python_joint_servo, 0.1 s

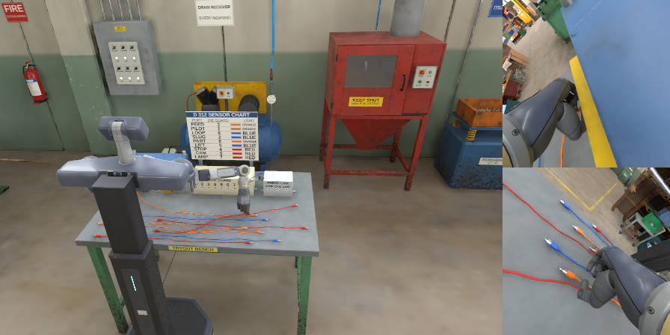R joints -7 64 87 69 -99 -96 112, 350 -466 33, 0 -3 -100, -100 -9 0, 9, tips 18 30 106, 18 64 108, 6 43 74, -10 40 66, -21 39 59. L joints -46 64 85 72 -95 -75 75, 528 245 43, 3 -7 -100, 8 -99 7, 0, tips 14 -37 105, 18 -59 107, 7 -45 63, -10 -43 56, -22 -42 51. Torso joints 639. Base. Camera -1166 -681 1232, 85 10 -51, 10 -99 -3
right.servo_j([-0.117, 1.112, 1.523, 1.213, -1.732, -1.672, 1.952])
right.gripper.move(0.009)
right.move_thumb(0.018, 0.030, 0.106)
right.move_index(0.018, 0.064, 0.108)
right.move_middle(0.006, 0.043, 0.074)
right.move_ring(-0.010, 0.040, 0.066)
right.move_little(-0.021, 0.039, 0.059)
left.servo_j([-0.809, 1.115, 1.477, 1.256, -1.654, -1.308, 1.312])
left.gripper.move(0.000)
left.move_thumb(0.014, -0.037, 0.105)
left.move_index(0.018, -0.059, 0.107)
left.move_middle(0.007, -0.045, 0.063)
left.move_ring(-0.010, -0.043, 0.056)
left.move_little(-0.022, -0.042, 0.051)
torso.move(0.639)
base.move(0.000, 0.000, 0.000)

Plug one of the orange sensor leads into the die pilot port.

right.servo_j([-0.111, 1.111, 1.522, 1.198, -1.732, -1.672, 1.961])
right.gripper.move(0.008)
right.move_thumb(0.017, 0.030, 0.106)
right.move_index(0.017, 0.064, 0.107)
left.servo_j([-0.796, 1.123, 1.465, 1.227, -1.660, -1.307, 1.319])
left.move_thumb(0.020, -0.052, 0.095)
left.move_index(0.022, -0.042, 0.098)
